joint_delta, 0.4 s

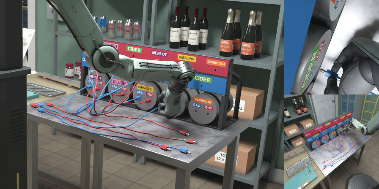R joints 32 27 59 34 -87 71, 653 -144 58, 34 88 -33, 4 -37 -93, 0, tips 23 47 128, 24 76 130, 8 54 76, -13 51 68. Torso joints 758. Base. Camera -860 -985 558, 82 51 -25, 54 -84 7

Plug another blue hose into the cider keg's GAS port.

R493523461499518494500t502510495i502492496m500500500r500500500 B500500500
